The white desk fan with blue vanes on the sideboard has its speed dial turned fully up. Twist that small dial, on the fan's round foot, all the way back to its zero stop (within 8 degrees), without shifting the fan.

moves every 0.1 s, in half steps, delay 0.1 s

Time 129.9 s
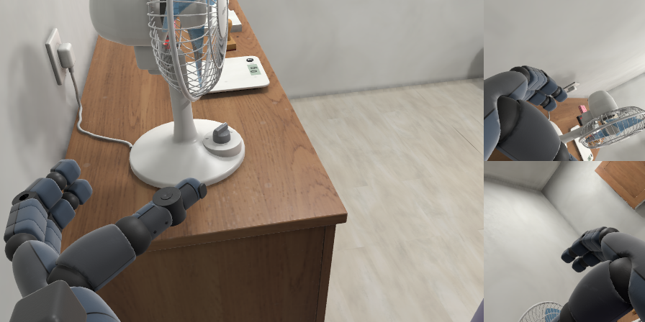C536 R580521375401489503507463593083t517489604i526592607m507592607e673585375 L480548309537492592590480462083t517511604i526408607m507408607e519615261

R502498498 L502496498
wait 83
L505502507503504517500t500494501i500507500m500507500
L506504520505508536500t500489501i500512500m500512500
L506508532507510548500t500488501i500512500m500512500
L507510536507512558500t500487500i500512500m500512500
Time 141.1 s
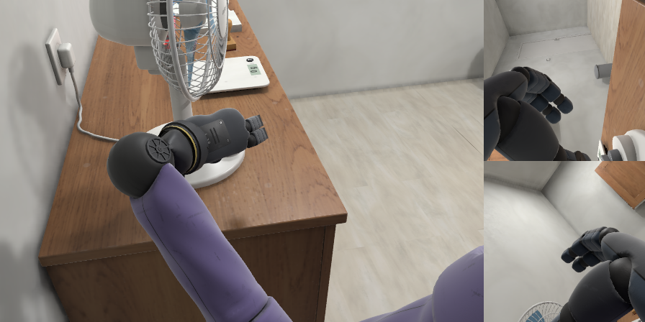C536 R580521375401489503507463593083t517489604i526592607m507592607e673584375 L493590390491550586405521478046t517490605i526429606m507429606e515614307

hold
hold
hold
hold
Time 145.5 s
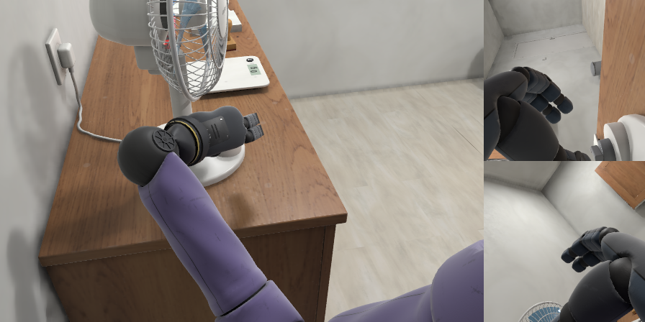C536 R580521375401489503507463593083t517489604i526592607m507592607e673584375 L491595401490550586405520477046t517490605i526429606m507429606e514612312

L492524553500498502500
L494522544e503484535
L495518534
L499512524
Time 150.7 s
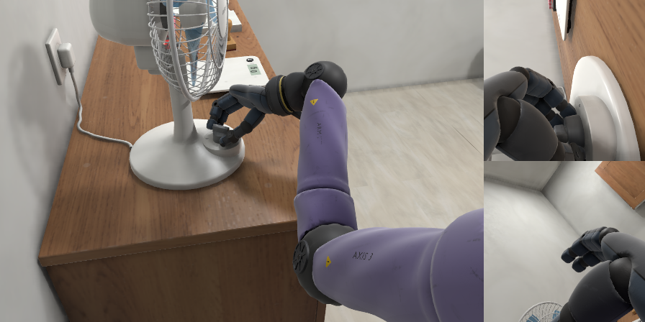C536 R581521375401489503507463593083t517489604i526592607m507592607e673584375 L488603417428562470550518415025t515481606i526441606m507441606e525600338

L506504503499464496500t505492498i500503499m500501500
L506504501499462496500
L506504501498470498500
L506506501498486498500
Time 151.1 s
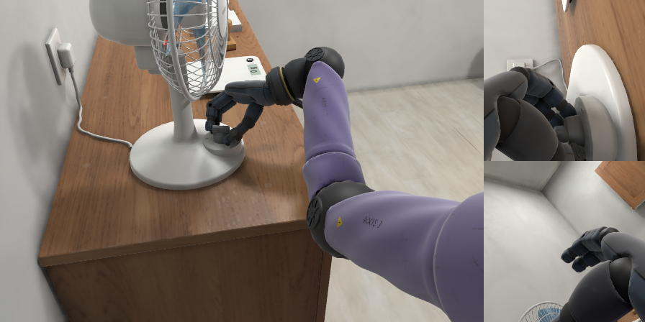C536 R581521375401489503507463593083t517489604i526592607m507592607e673584375 L488602417440564452572517433026t516481606i526440606m507440606e530591347

L504504499498496498500
hold
hold
hold
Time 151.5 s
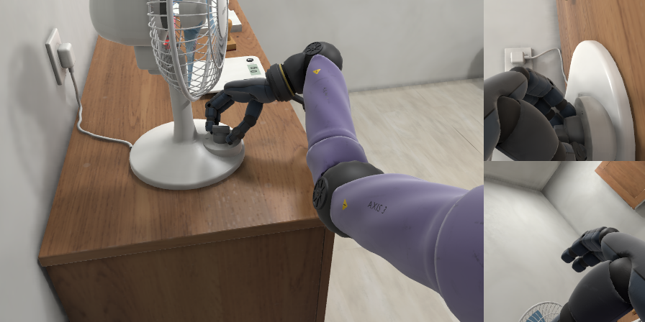C536 R581521375401489503507463593083t517489604i526592607m507592607e673584375 L488602418444564448576517438026t517481605i526439607m507439607e532588350

hold
hold
hold
hold
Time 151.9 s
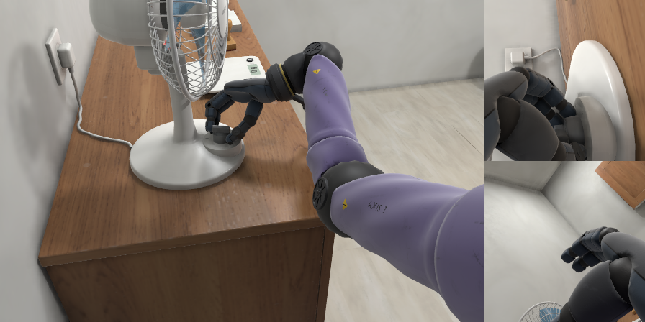C536 R581521375401489503507463593083t517489604i526592607m507592607e673584375 L488602418444564448576517438026t517481605i526439607m507439607e532588350

hold
hold
hold
Lt502493499i500505499
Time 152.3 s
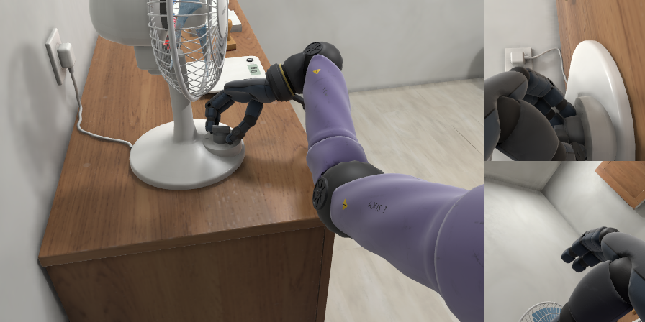C536 R581521375401489503507463593083t517489604i526592607m507592607e673584375 L488602418444564448576517438026t517481605i526439607m507439607e532588350

hold
hold
hold
hold
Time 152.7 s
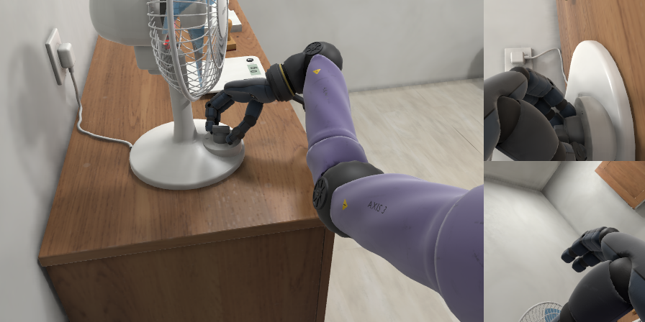C536 R581521375401489503507463593083t517489604i526592607m507592607e673584375 L488602418444564448576517438026t517481606i526439607m507439607e532588350

hold
hold
hold
hold
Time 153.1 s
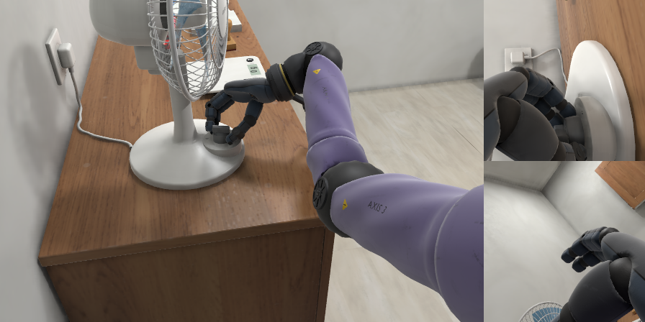C536 R581521375401489503507463593083t517489604i526592607m507592607e673584375 L488602418444564448576517438026t517481606i526439607m507439607e532588350

hold
hold
hold
hold
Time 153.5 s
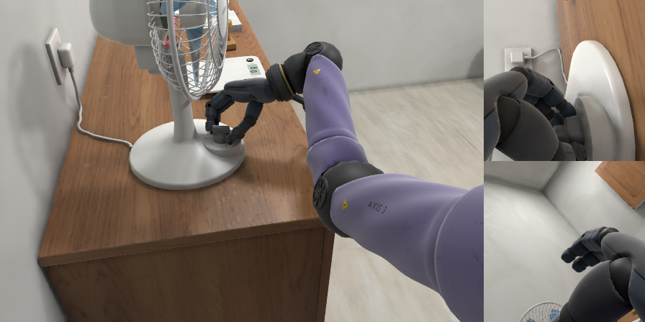C536 R581521375401489503507463593083t517489604i526592607m507592607e673584375 L488602418444564448576517438026t517481606i526439607m507439607e532588350

hold
hold
hold
hold
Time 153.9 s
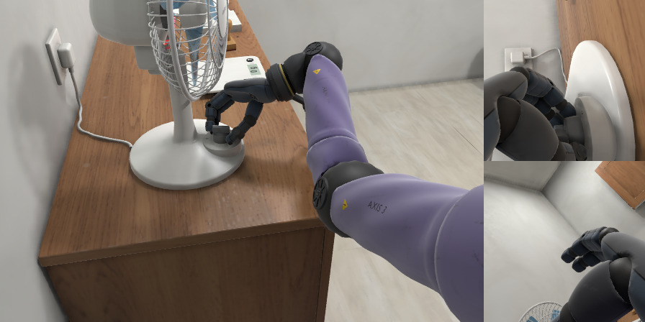C536 R581521375401489503507463593083t517489604i526592607m507592607e673584375 L488602418444564448576517438026t517481606i526439607m507439607e532588350

hold
hold
hold
hold
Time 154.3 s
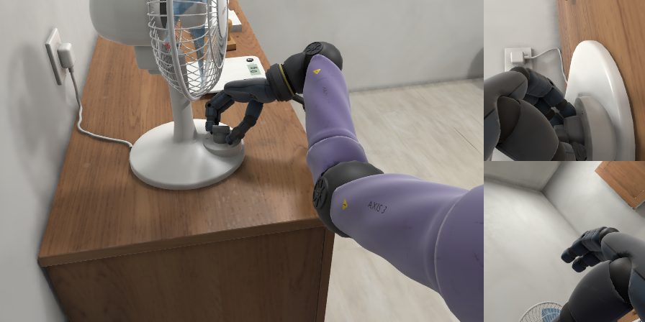C536 R581521375401489503507463593083t517489604i526592607m507592607e673584375 L488602418444564448576517438026t517481606i526439607m507439607e532588350

Lt501493499m500503499
hold
hold
hold
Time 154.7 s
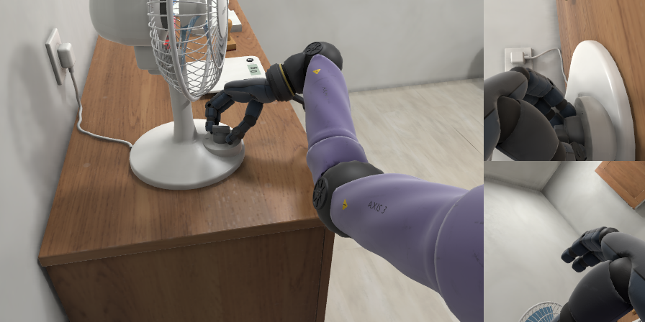C536 R581521375401489503507463593083t517489604i526592607m507592607e673584375 L488602418444564448576517438026t516481606i526439607m507439607e532588350

hold
hold
hold
hold
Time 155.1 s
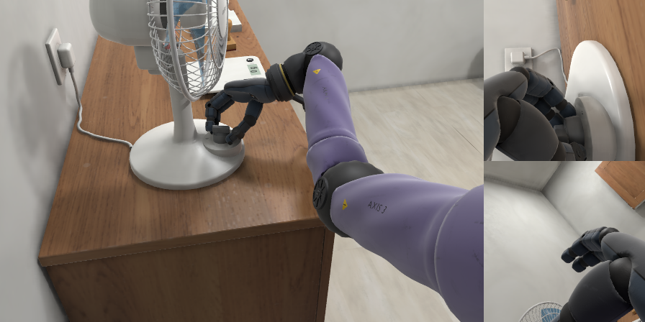C536 R581521375401489503507463593083t517489604i526592607m507592607e673584375 L488602418444564448576517438026t516481606i526439607m507439607e532588350

hold
hold
hold
hold
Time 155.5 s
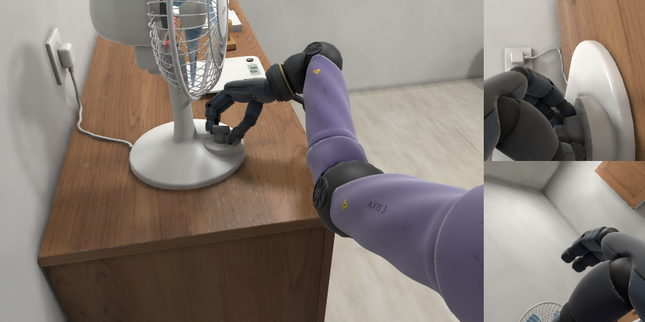C536 R581521375401489503507463593083t517489604i526592607m507592607e673584375 L488602418444564448576517438026t516481606i526439607m507439607e532588350

hold
hold
hold
hold
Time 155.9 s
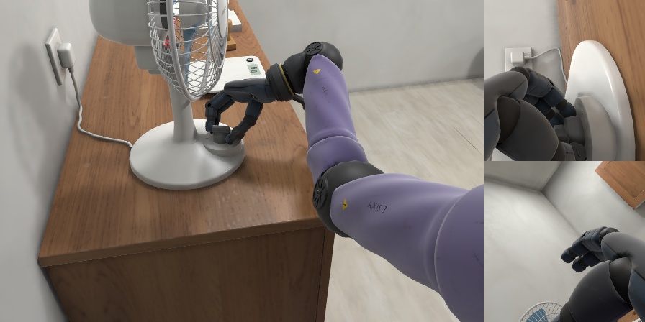C536 R581521375401489503507463593083t517489604i526592607m507592607e673584375 L488602418444564448576517438026t516481606i526439607m507439607e532588350

hold
Lt501495499i500504499
L504504499t500498500i500501500m500501500
L506502501t500501500i500499500m500499500
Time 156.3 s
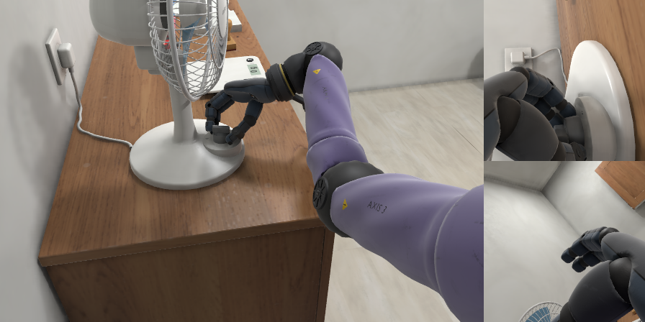C536 R581521375401489503507463593083t517489604i526592607m507592607e673584375 L488602418444564448576517438026t516481606i526439607m507439607e532588350

L509498504t500503500i500496500m500496500
L517490507500504498500t500505500i500495500m500495500
L526480513500510500500t501516499i500483499m500483499
L542466514500518500500t501514500i500486500m500482499
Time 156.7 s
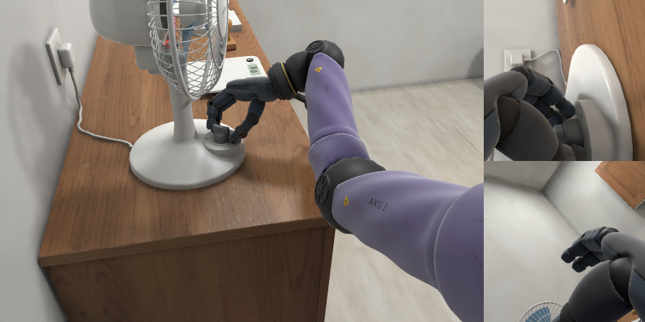C536 R581521375401489503507463593083t517489604i526592607m507592607e673584375 L490602419443565449576516437033t516484606i526435607m507435607e533587351

L556456515500528500500i500490500m500487499
L565452513500536500500t500504500i500498500m500497500
L570450507500540500500m500501500
L570454497500538500500
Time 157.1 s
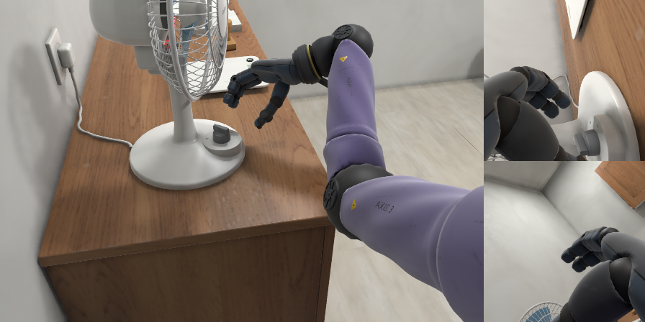C536 R581521375401489503507463593083t517489604i526592607m507592607e673584375 L501594423434564461562516423061t517497606i526421606m507421606e535590349

L563460490500536500500
L547470487502528500500
L531480488500520498500
L516490493
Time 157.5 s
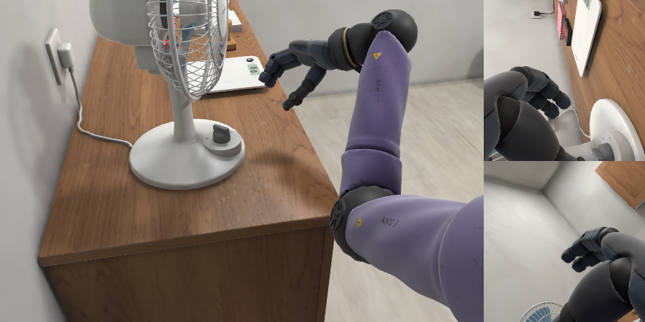C536 R581521375401489503507463593083t517489604i526592607m507592607e673584375 L514586422426564480539517409060t517498606i526422606m507422606e537595346

L505494497500502500500
hold
hold
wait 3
L498498498
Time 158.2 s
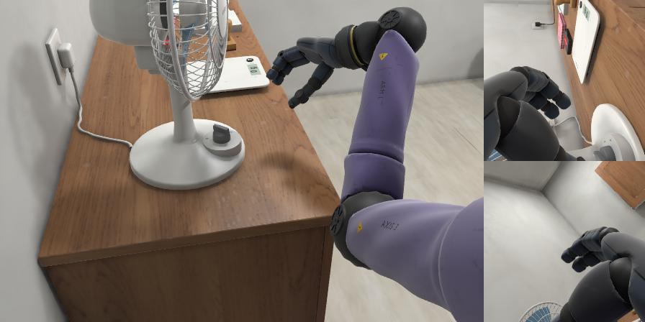C536 R581521375401489503507463593083t517489604i526592607m507592607e673584375 L516585422426565483535516408060t517498606i526422606m507422606e537596345

hold
hold
hold
L475512491502508500500t500495500i500505500m500505500e471512482
L450526484502518500500e446526463
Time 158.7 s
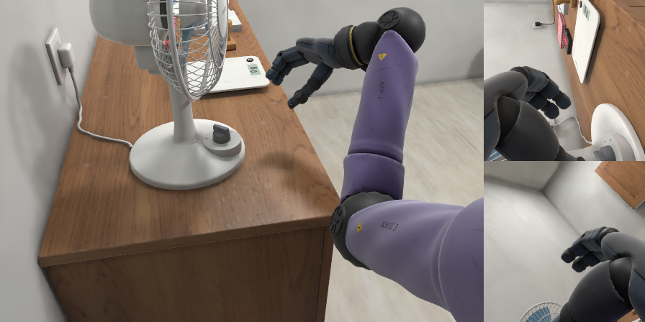C536 R581521375401489503507463593083t517489604i526592607m507592607e673584375 L516585422426565483535516408060t517498606i526422606m507422606e537596345

L437532480502520500500t500495500i500505500m500505500e436528453
L436530482502520500500t500499500i500501500m500501500e439524449
L436532482502522500500t500490500i500507500m500504500
L438532482502522500500t500498500i500502500m500502500
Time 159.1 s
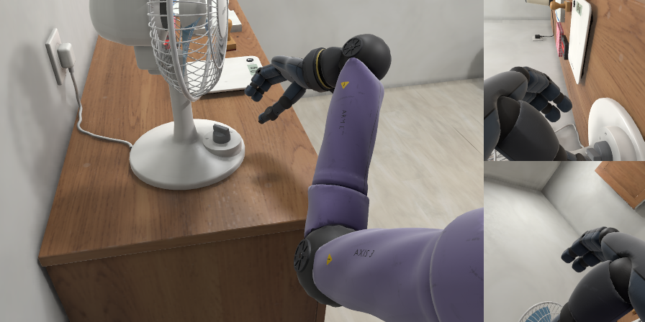C536 R581521375401489503507463593083t517489604i526592607m507592607e673584375 L503592419424564494522517404050t517493606i526427607m507427607e524602335

L448526486502516500500t501489499i500508499m500505499
L459520490500510500500t500502500i500499500m500499500
L471518494t500503500i500499500m500499500
L478516498
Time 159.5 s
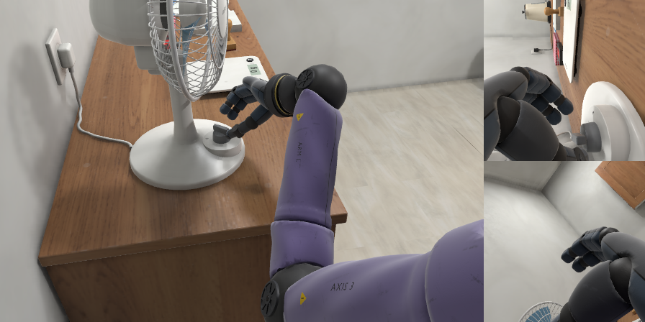C536 R580521375401489503507463593083t517489604i526592607m507592607e673584375 L492598417423564505509518402038t517485605i526431606m507431606e515605325

L484514499
L488508500
L494502499
hold
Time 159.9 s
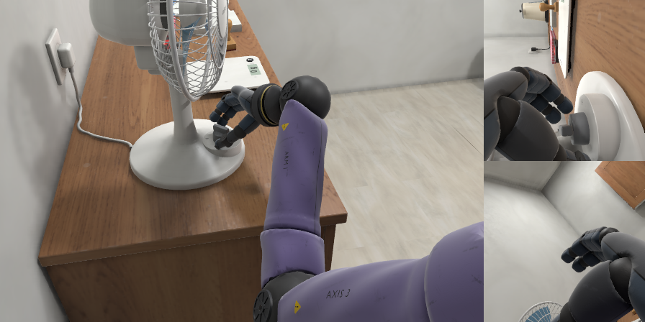C536 R580521375401489503507463593083t517489604i526592607m507592607e673584375 L488602417423564505509517402045t517490606i526429606m507429606e513605323

hold
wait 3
L504496499
hold
hold
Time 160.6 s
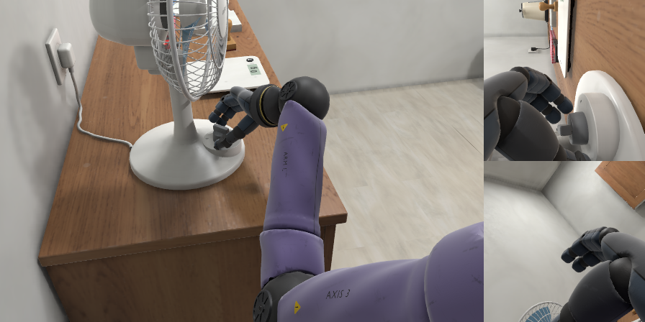C536 R580521375401489503507463593083t517489604i526592607m507592607e673584375 L488602417424564505509517402045t517490606i526429606m507429606e513605323

hold
L500498498t500488500i500512500m500512500
L500500498
Lt500492500i500508500m500508500
Lt500496499i500502499m500501499
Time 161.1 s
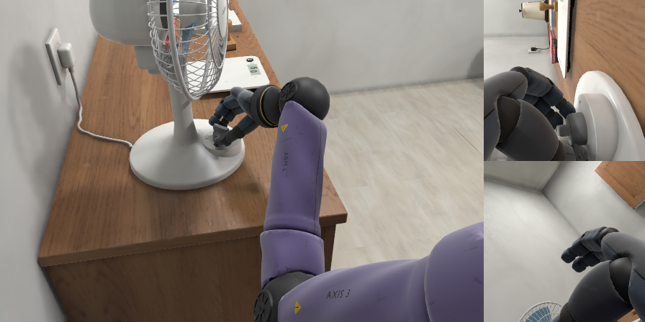C536 R581521375401489503507463593083t517489604i526592607m507592607e673584375 L488602417424564505509517402027t517481606i526439607m507439607e513605323

Lt501494498i500503498m500501499
Lt501493498i500504498
L502496498t501493499i500506499m500503500
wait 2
Lt501492499
Li500506498m500503499
hold
L502496498500498500500
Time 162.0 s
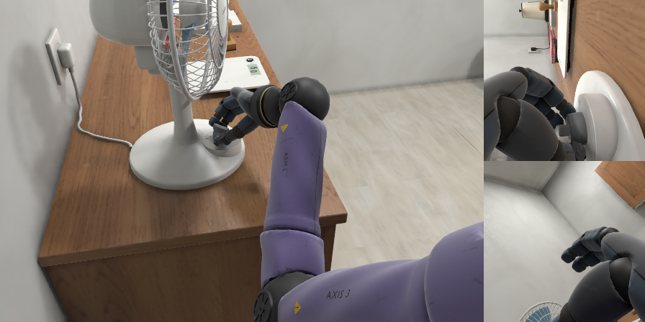C536 R580521375401489503507463593083t517489604i526592607m507592607e673584375 L488602417423564505509517402024t517480605i526440606m507440606e513605323

L502496498500492500500
L502498500500484500500
L502498500500474500500
L502498500500468500500
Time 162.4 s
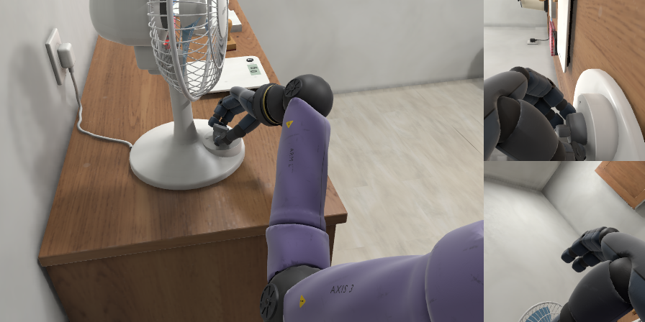C536 R581521375401489503507463593083t517489604i526592607m507592607e673584375 L487602417424564498518518403024t516480606i526440606m507440606e515605325

L502498500500468500500
L502498500500468500500
L502498500500466500500
L502500500498466502500
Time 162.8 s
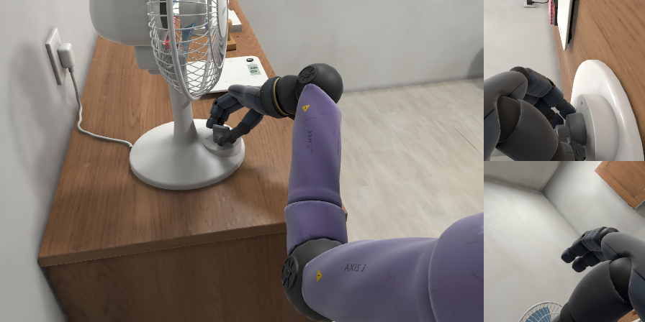C536 R581521375401489503507463593083t517489604i526592607m507592607e673584375 L488602417427565479541518411024t516480606i526440606m507440606e521603333

L502500502498468502500
L502500500500468500500
L502500500500466500500
L502500500498470500500
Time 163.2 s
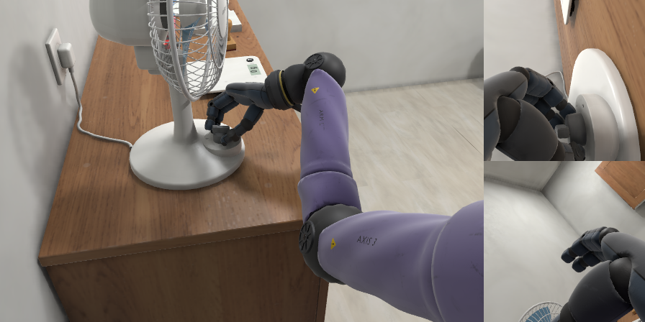C536 R581521375401489503507463593083t517489604i526592607m507592607e673584375 L488602417434564461563518424024t515480606i526440606m507440606e527597341

L502498500500482500500t504491498i500505499
L502498498
L502498498
hold
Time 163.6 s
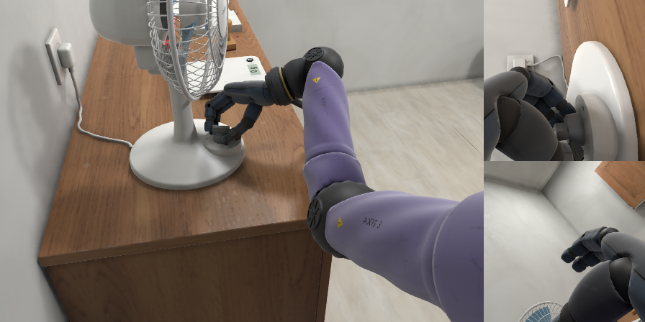C536 R581521375401489503507463593083t517489604i526592607m507592607e673584375 L488602417439564453571518432023t515479605i526440606m507440606e530592346

Lt504494499i500504499
Lt501498500i500501500m500501500
L504496501t500501500i500499500m500499500
L506494501t500503500i500497500m500497500
L507492503t500505500i500495500m500495500
L515484507500504500500t502518500i500482500m500482500
L526474511500508500500t502516500i500485500m500480499
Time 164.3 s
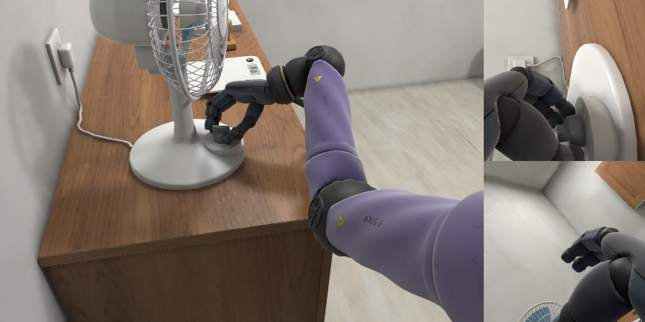C536 R581521375401489503507463593083t517489604i526592607m507592607e673584375 L489602417439564453571518432030t514482606i526437606m507437606e530592347

L540464512500518498500m500488500
L555458511500530498500t501504500m500497500
L566454507500536500500t501501500i500501500
L571450502502538500500m500501500e504518489
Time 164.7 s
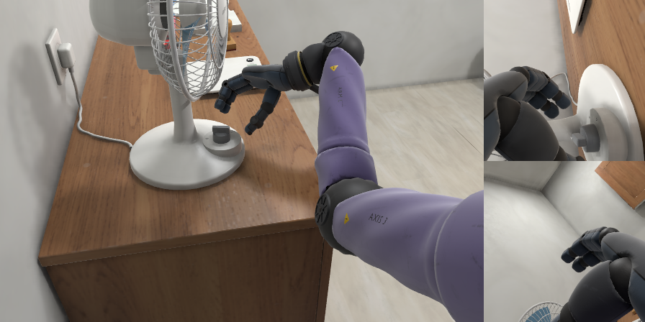C536 R581521375401489503507463593083t517489604i526592607m507592607e673584375 L497595421434565462561517423061t516498606i526421606m507421606e533593347

L571452493502538500500e501518486
L562460486500536500500
L546470482500528500500
L529480485500520500500
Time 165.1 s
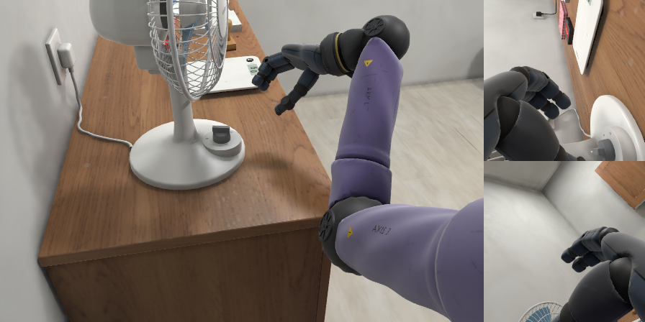C536 R581521375401489503507463593083t517489604i526592607m507592607e673584375 L512586420426565483536518409060t517498606i526422606m507422606e533597343

L514488492500510500500
L505496497
hold
hold
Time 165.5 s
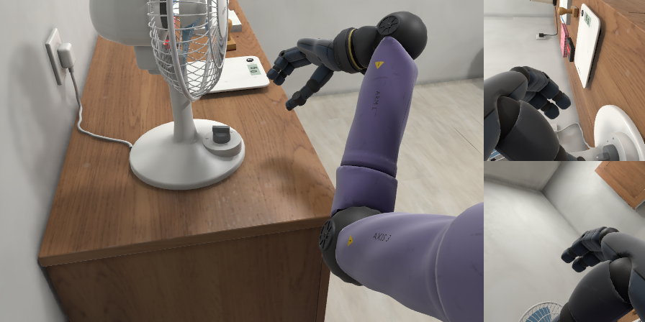C536 R581521375401489503507463593083t517489604i526592607m507592607e673584375 L516584419424565490528518406060t517498606i526422606m507422606e533599342

hold
hold
hold
L498496498
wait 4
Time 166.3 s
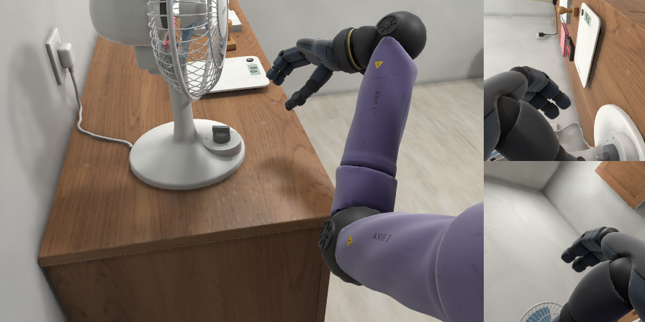C536 R581521375401489503507463593083t517489604i526592607m507592607e673584375 L516584419424565490528518406060t517498606i526422606m507422606e533599342

hold
hold
hold
hold
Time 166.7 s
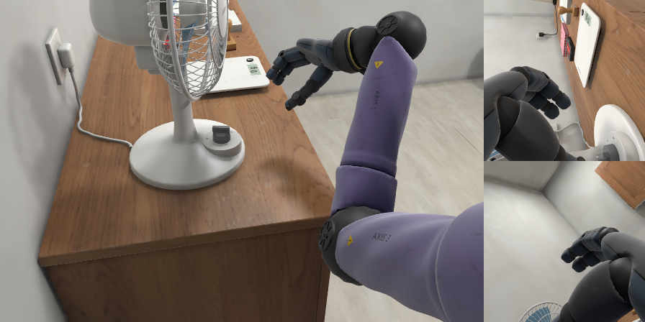C536 R581521375401489503507463593083t517489604i526592607m507592607e673584375 L516584419424565490528518406060t517498606i526422606m507422606e533599342

hold
hold
hold
hold
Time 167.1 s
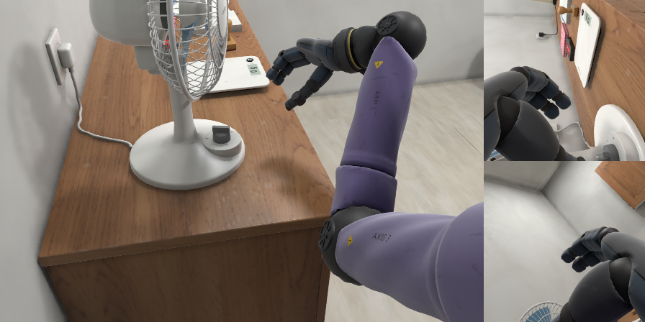C536 R581521375401489503507463593083t517489604i526592607m507592607e673584375 L516584419424565490528518406060t517498606i526422606m507422606e533599342

done
